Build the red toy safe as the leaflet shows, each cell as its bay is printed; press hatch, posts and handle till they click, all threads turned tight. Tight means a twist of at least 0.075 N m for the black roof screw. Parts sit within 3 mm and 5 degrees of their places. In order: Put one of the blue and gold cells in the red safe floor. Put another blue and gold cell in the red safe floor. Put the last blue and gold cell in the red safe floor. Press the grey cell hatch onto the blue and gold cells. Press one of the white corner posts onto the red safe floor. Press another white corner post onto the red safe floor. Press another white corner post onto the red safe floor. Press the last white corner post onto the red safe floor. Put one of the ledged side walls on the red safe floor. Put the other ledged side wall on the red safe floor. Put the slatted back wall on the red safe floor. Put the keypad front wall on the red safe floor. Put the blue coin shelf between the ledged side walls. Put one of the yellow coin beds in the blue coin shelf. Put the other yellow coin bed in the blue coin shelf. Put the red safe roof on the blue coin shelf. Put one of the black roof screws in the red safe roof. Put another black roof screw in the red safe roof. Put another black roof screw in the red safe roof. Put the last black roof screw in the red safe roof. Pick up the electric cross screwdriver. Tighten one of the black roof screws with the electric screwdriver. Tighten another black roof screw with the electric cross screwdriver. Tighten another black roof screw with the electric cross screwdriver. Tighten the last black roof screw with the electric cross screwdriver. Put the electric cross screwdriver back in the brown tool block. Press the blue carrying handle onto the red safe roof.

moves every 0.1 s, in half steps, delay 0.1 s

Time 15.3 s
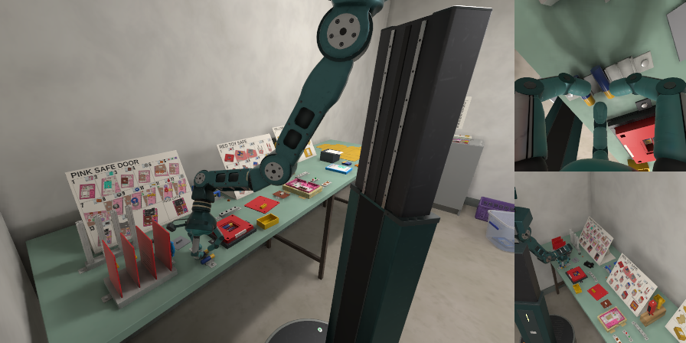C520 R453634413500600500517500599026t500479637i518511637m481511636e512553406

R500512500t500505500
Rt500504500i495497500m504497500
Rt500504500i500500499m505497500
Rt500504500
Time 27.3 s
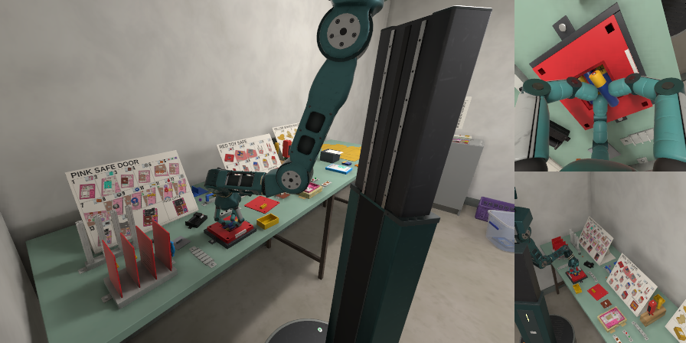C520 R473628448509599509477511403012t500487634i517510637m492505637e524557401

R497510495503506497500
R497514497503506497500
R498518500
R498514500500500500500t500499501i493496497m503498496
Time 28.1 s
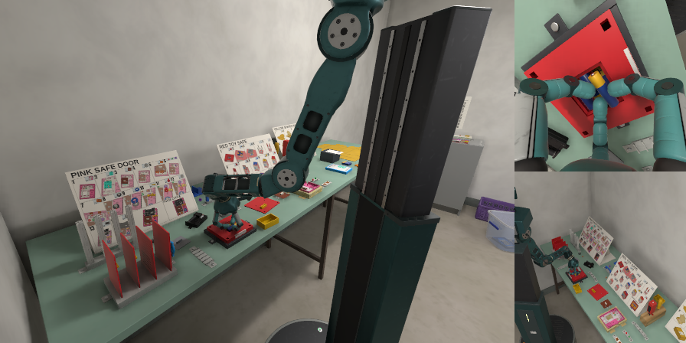C520 R473632447511599511474513404017t500483636i516510636m487507636e521557402

R500488498t500497501i502501500m495503500
R500480500t500497500
R500474500
R500482500
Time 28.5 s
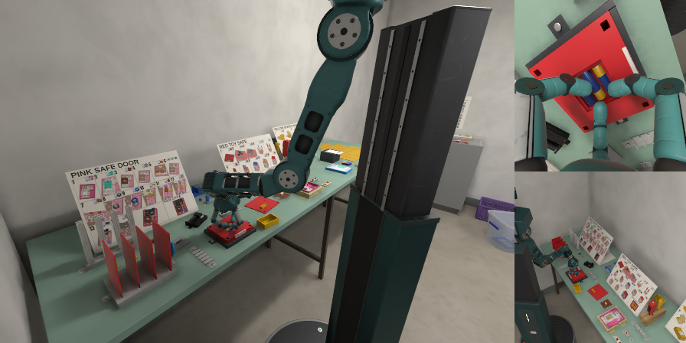C520 R473629447511599511474513404025t500479637i517510636m482511636e522557401

hold
hold
R500496500t500501500
R501478502500502500500m501499500
R505454503500506502500
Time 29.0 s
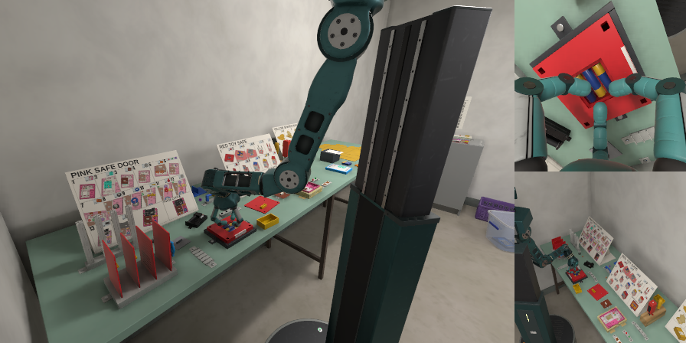C520 R473627447511599511474513404026t500479637i518510636m481511636e522557401

R508424508499514504500
R511402513499520504500
R512390517499524504500
R512390517499526504500
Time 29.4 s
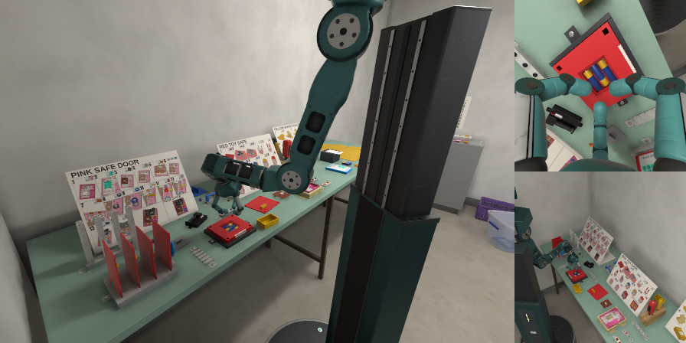C520 R474612449509599510466512407025t500479637i518510636m482510636e524557401

R509410515499522504500
R505436512500516502500
R503466505498510500500
R501488502498504500500
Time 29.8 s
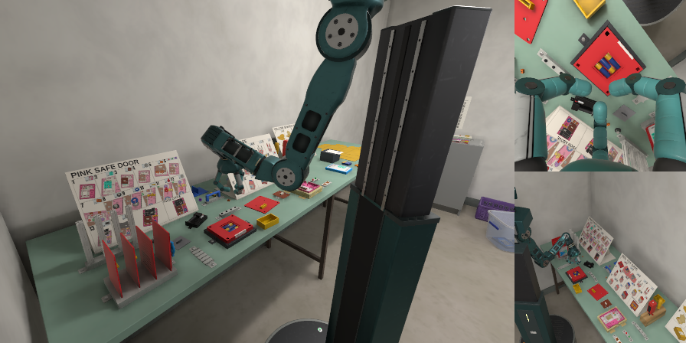C520 R476593452507599508451510413025t500479637i518510636m482510636e521556404

R500498500
hold
hold
B500500506
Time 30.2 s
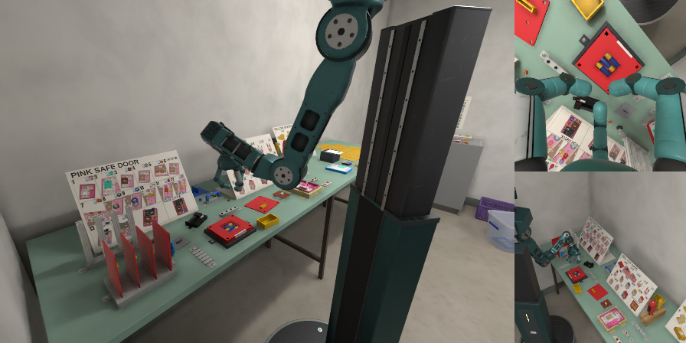C520 R476592452507600507450510414025t500479637i518510636m482510636e520556405

B500500516
B500500529
B500500540
B500500550
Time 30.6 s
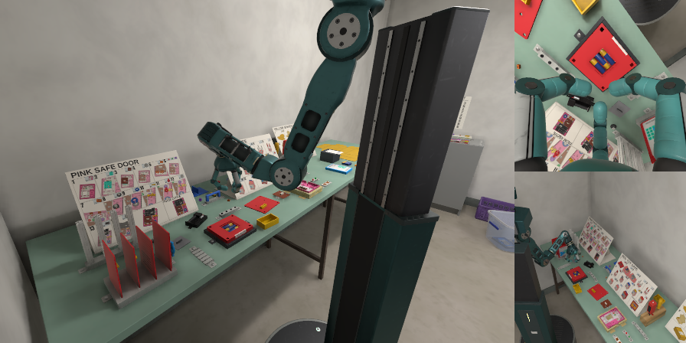C520 R473592447507600507455510411025t500479637i518510636m482510636e519556403

R499500498 B500500559
B500500567
B500500573
B500500578
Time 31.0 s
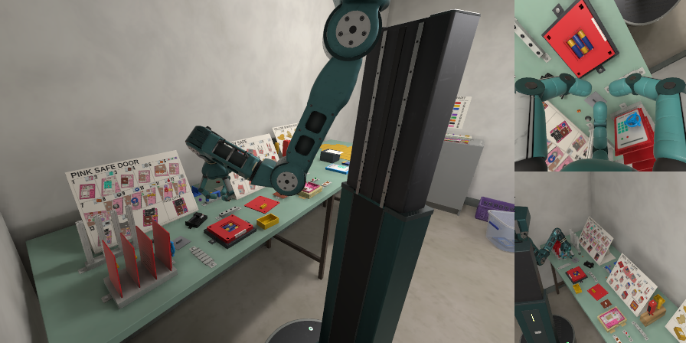C520 R466592430505599508471510405025t500479637i518510636m482510636e519556396

B500500580
B500500580
B500500579
B500500577
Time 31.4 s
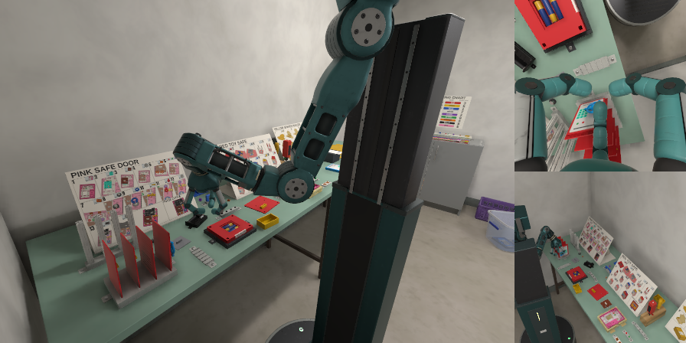C520 R461592409504599509491510401025t500479637i518510636m482510636e520556385

B501500573
B501500566
B500500558
B500500548
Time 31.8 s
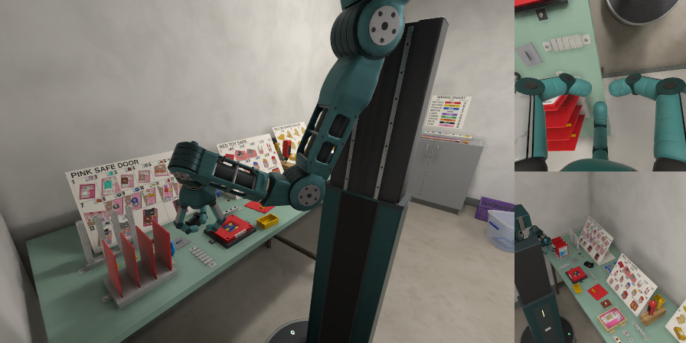C520 R460592387501599510513510401025t500479637i518510636m482510636e523556376

B500500538
B500500527
R500500502 B500500515
B501500503
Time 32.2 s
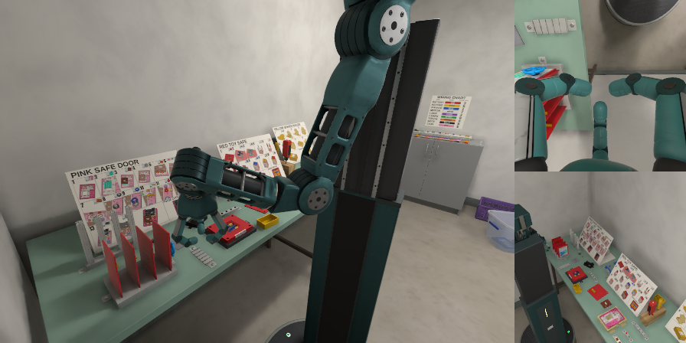C520 R463592374500599510525510404025t500479637i518510636m482510636e526556372

R500500502 B505500491
B512500479
B519499468
R497502497 B525499458
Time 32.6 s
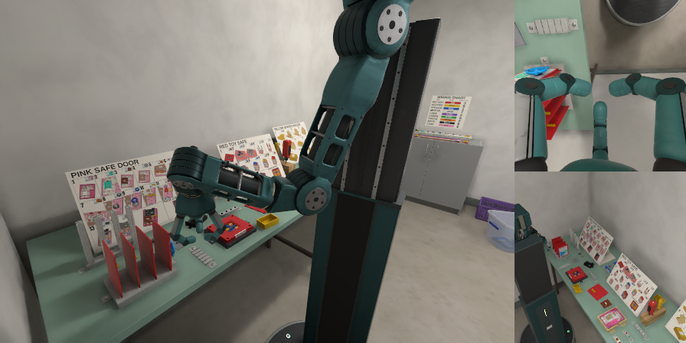C520 R460591376500600510521510403025t500479637i518510636m482510636e525556371

B531498450
R498500500 B536498442
R498500501 B540498435
B543497429
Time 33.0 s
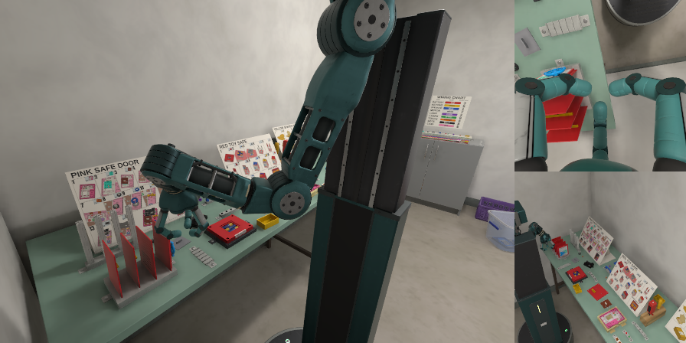C520 R449591382502599510506510401025t500479637i518510636m482510636e513556367

B546497422
B548496421
B549496419
B549496420
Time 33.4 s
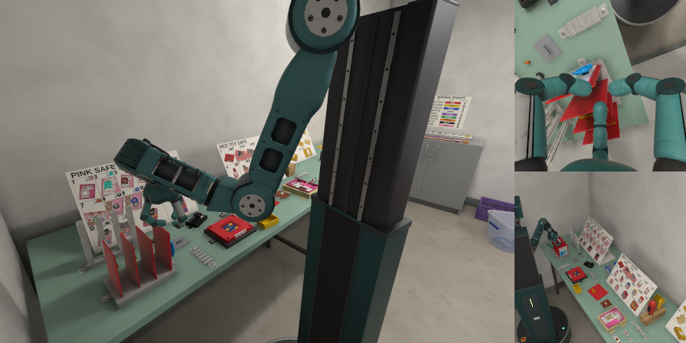C520 R436592394504599509483510402025t500479637i518510636m482510636e495556365

B548496422
R501500502 B546496425
B542497430
B539497437
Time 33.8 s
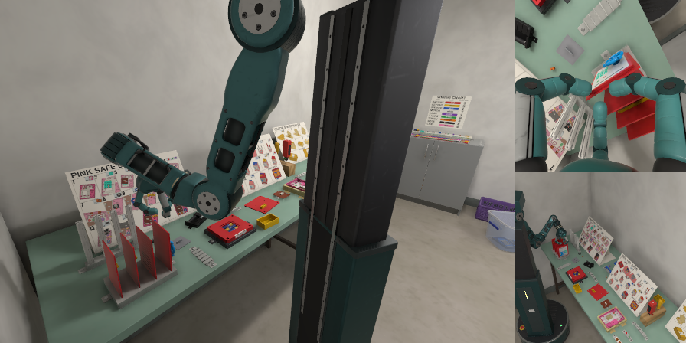C520 R425592409506599508461510408025t500479637i518510636m482510636e476556367

B534498444
B529498452
B523498462
R502498499 B517499472
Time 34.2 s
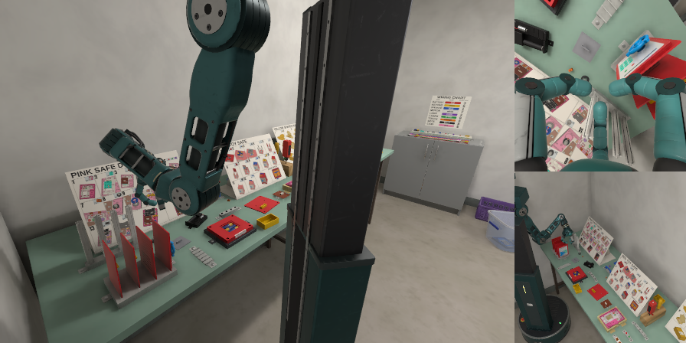C520 R419592420508599507447510416025t500479637i518510636m482510636e462556371

B510499484
R500498498
R502498499
hold
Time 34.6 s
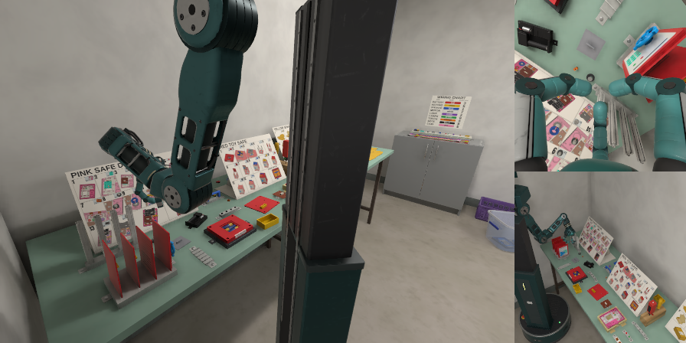C520 R418592423508599506444510418025t500479637i518510636m482510636e458556373

hold
hold
hold
hold
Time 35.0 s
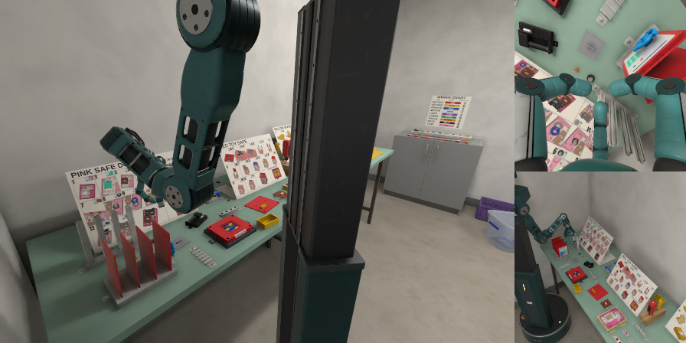C520 R418592423508599506443510418025t500479637i518510636m482510636e458556373

hold
R502504500500502500500
R506524508500510502500
R511550515499520504500
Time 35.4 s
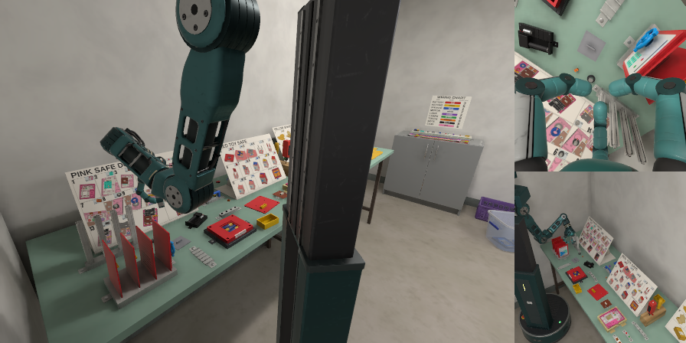C520 R419592423508600506442510419025t500479637i518510636m482510636e458556373

R517582523497532505500
R521604530496542509500
R525614533496546509500
R526612529496546507500
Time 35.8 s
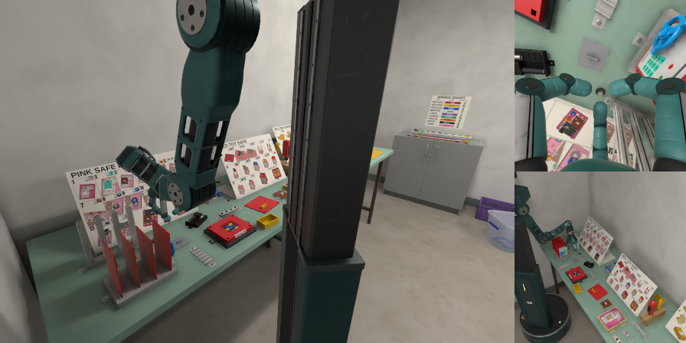C520 R422611428504600502423504436025t500479637i518510636m482510636e459556375

R522592518499538506500
R517568504501526506500
R509536498501514504500
hold
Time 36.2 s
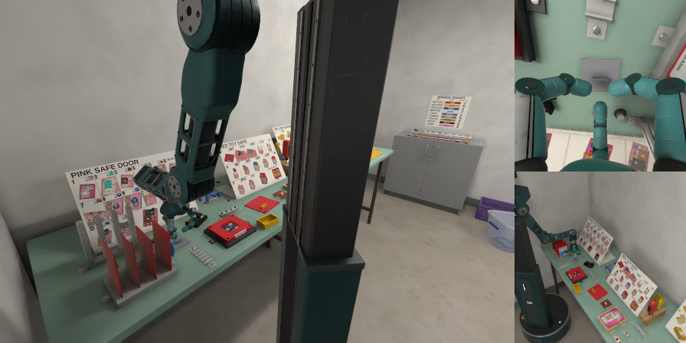C520 R426629431500600500410500456025t500479637i518510636m482510636e458554380

hold
hold
R500520502
R500540502500500498500
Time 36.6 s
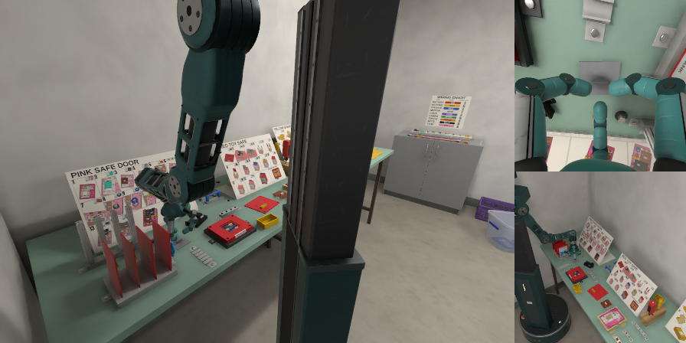C520 R426629431499600500410499457025t500479637i518510636m482510636e458554380

R500542502500500498500
R498532501t500503500i498499500m502499500
R500520500t500505500i496498500m504498500
R500508500
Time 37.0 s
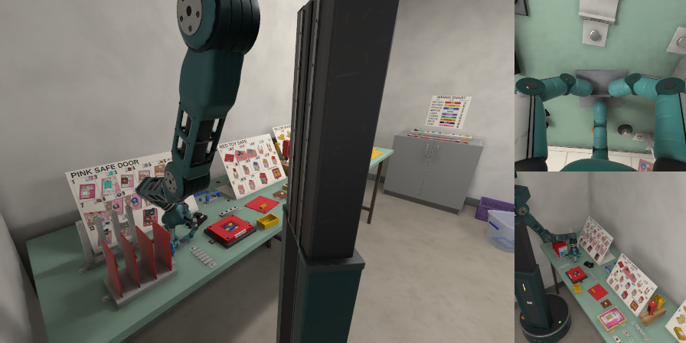C520 R426637432500600500410500457024t500480637i518510636m483510636e455552383

R500502500t500504500i496498500m504498500
Rt500504500i496498500m504498500
Rt500504500i496498500m504498500
Rt500504500i496498500m504498500
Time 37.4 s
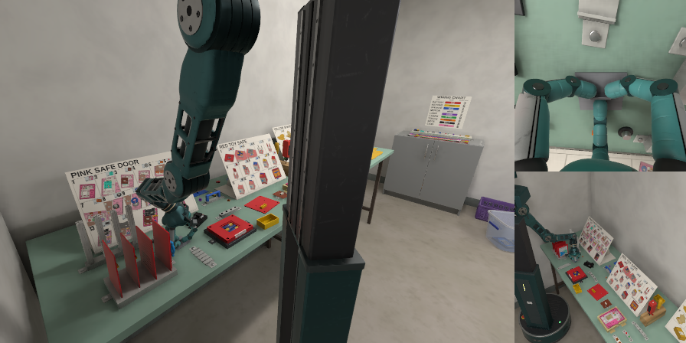C520 R426638432500600500410500457012t500486637i513507636m488507636e454552384

Rt500504500i496498500m504498500
Rt500499500i496497500m499500500
Rt500499500i495497500
Ri495497499
Rt500501499i499499499m501499499
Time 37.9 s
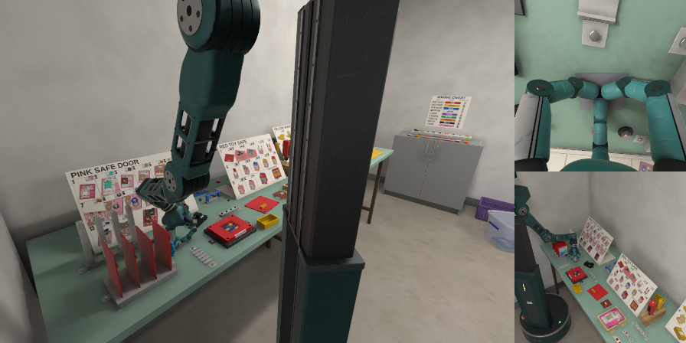C520 R426638432500600500410500457007t500488637i509505637m488507637e454552384

Rt500503498i497498497m505497497
Rt500506496i494497494m508495495
Rt500506496i492495493m510494494
R500498500m509495494
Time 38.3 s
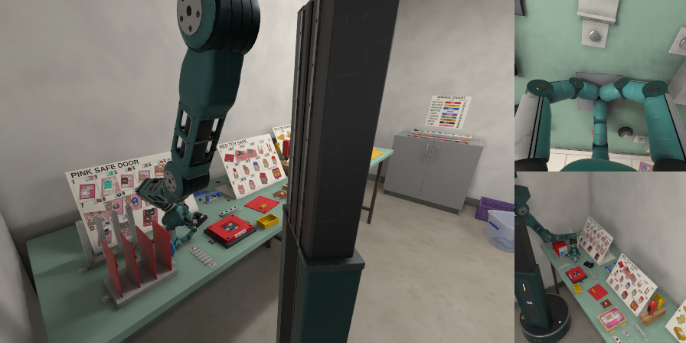C520 R426638431500600500410500457004t500490635i507504636m489507636e454552384

R500492500
R500484500
R504472501
R512464503
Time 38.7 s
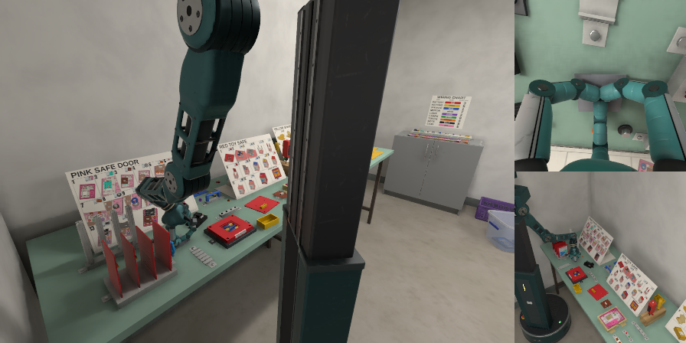C520 R426637432500600500410500457003t500492635i507504636m489507636e455552383

R534464511500502500500
R557466520500506500500
R584470529500508500500
R602474537500510500500
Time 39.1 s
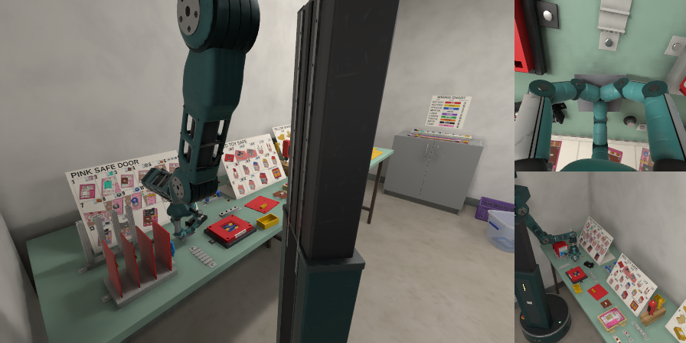C520 R433629434500600500409500459003t500492634i507504636m489507636e461555380

R611482542500512500500
R613490542500512500500
R608498539499510498500
R597502534500510498500
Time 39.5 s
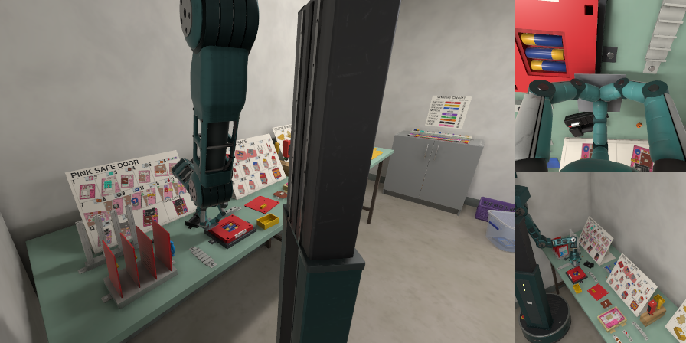C520 R456625442499600500406499466003t500492634i507504636m489507636e470557379

R572508526
R545514517500504498500
R520518509
R505516503
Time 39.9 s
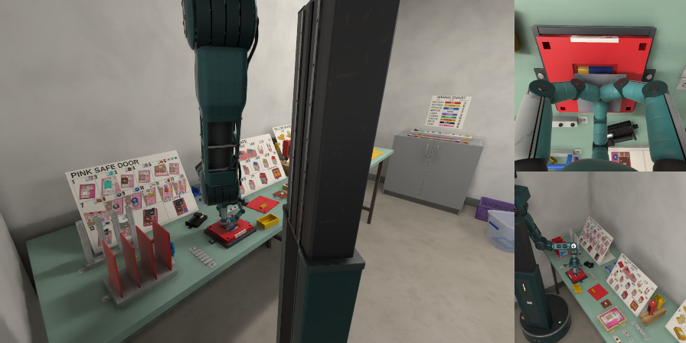C520 R471627448500600499404499471003t500492634i507504636m489507636e474557382

R500510500
hold
hold
hold
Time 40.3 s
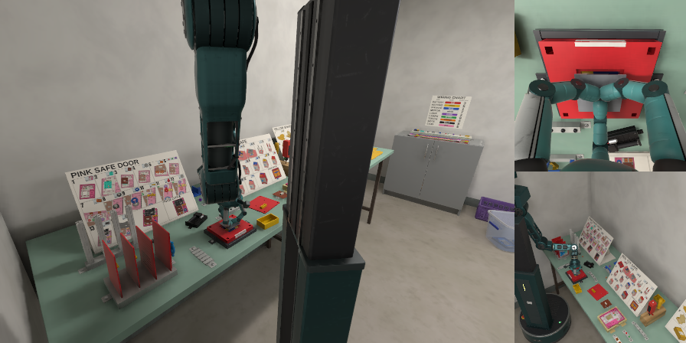C520 R472629449500600499404500471003t500492634i507504636m489507636e474557382

R500504500500498502500
R500508498499496504500
R500510498
R500510500
R500512500
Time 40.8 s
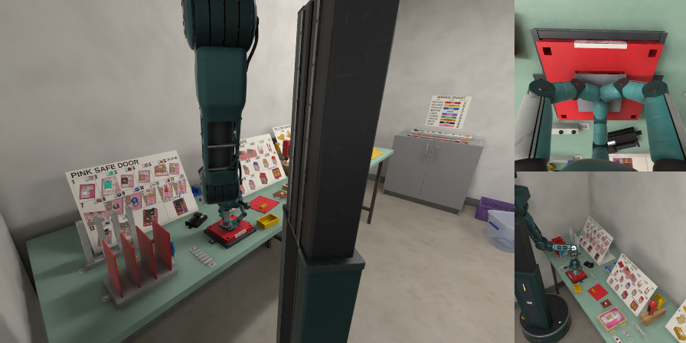C520 R472630448499600499405498469003t500492634i507504636m489507636e474557382

R500514500
R500514500
R500512500
R499518498500500502500
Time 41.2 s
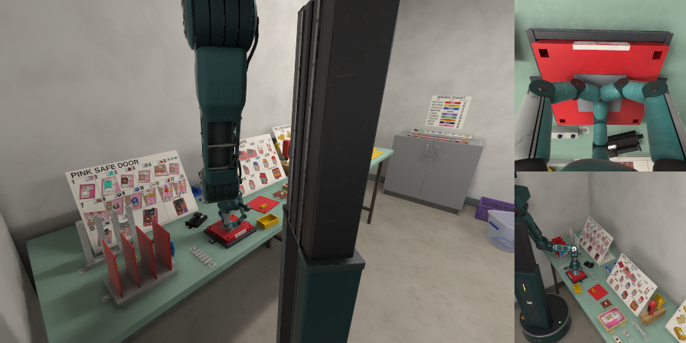C520 R472632449499600499405499470003t500492634i507504636m489507636e474556383

R498520500
R500520500
hold
hold
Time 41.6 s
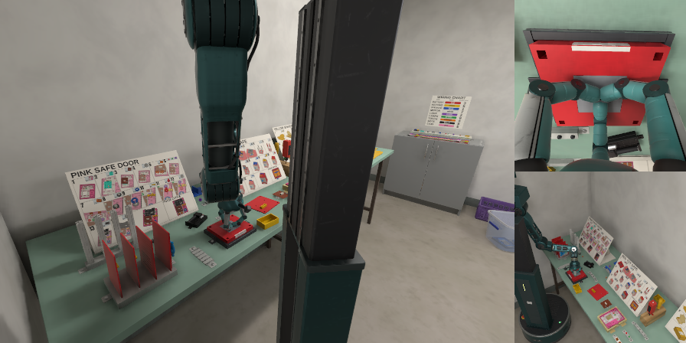C520 R472633449498600500405498470003t500492633i507504635m488507635e474556383

R498508500t500502499i494497496m508495496
R498502500t500497501i500500499m503498499
R500500500t500492502i507504501m498501501
Rt500490503i509505502m496503502
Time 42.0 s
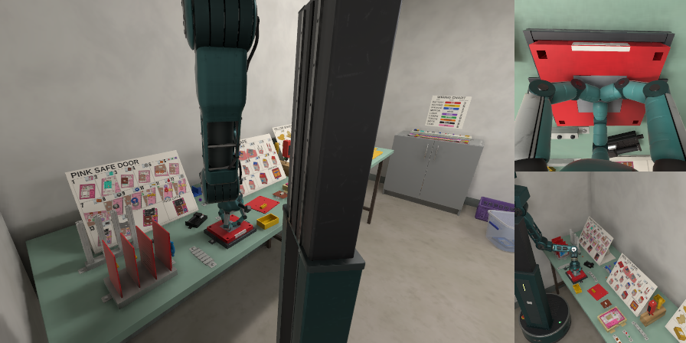C520 R472633449498600499405498470003t500492634i507504635m488507635e474557383

Rt500491502i509505502m495503502
Rt500493503i507504502m495503502
R500500498t500495502m496502501
R500492498t500496502i504502501m497502501
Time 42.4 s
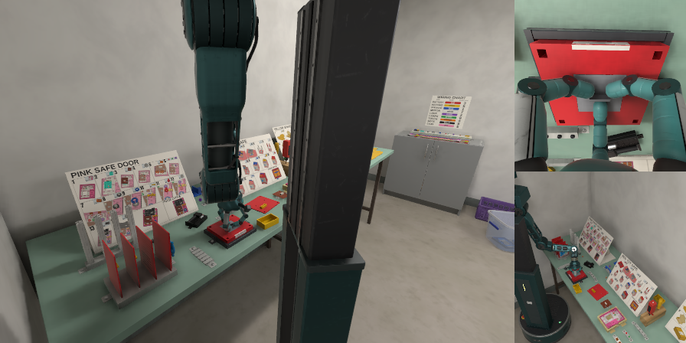C520 R472632449498600499405498470019t500482635i515509636m485509636e474556383

R500480500i501500501m499501501
R500464500t500501500i499499500m501500500
R500452500
R500452498t500503499i498499499
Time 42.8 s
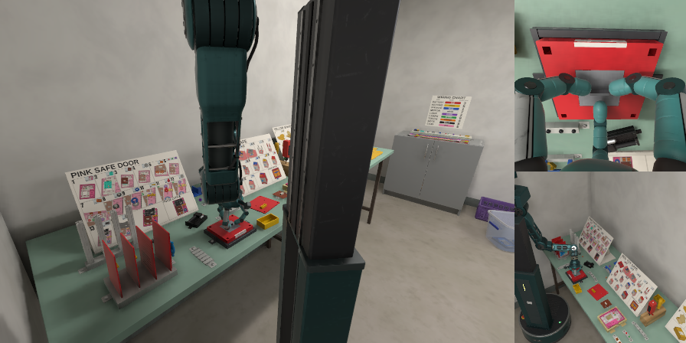C520 R472628449498600499405498469025t500479637i518510637m483510637e475557382

R500462500
R500478500
hold
hold
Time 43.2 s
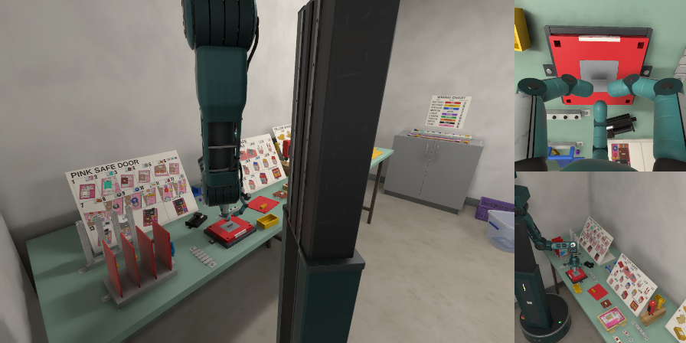C520 R472620449498600499405498470021t500482636i516509636m483510637e475557380

hold
hold
Rt500492507i506504507m494503507
Rt500476515i524514517m477513516
Rt500454517i541524517m460523517
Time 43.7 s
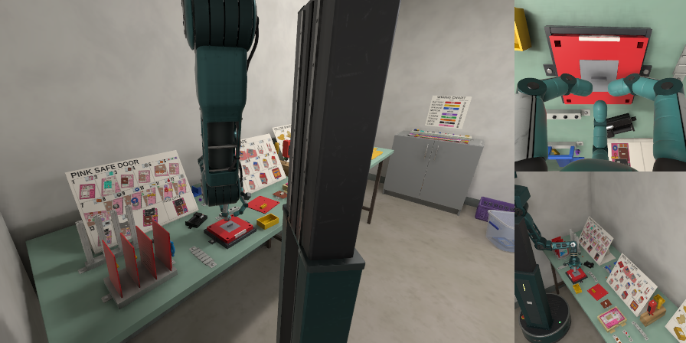C520 R472620448498600499405498470028t500478640i519511640m481511640e475557381

Rt500448510i548528509m452528509
Rt500461502
Rt500476497i520512497m479512497
Rt500490498
